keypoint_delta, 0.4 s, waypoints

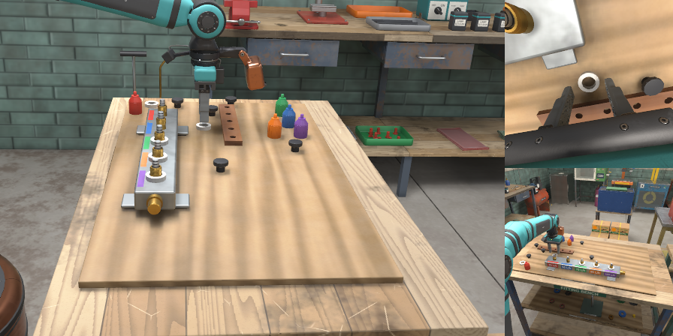R -93 475 1418, 0 100 0, -10 0 99, 49. Camera 525, 2 40 92, 100 -5 0

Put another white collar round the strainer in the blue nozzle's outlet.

R499524499500500501500500501
